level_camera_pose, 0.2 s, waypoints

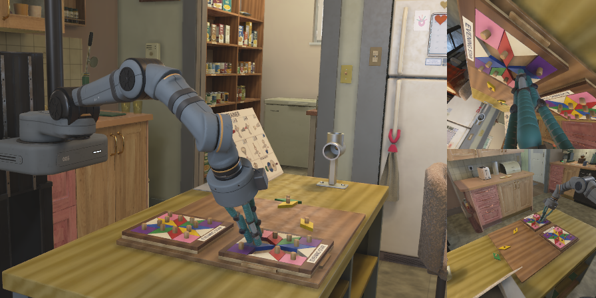R 82 386 1077, 33 86 39, -56 51 -65, 12. Base. Camera 1256, 0 17 99, 100 -3 0
R521597519533586539444551435012 B500500500

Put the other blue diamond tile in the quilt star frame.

R520597519534586539443551436000
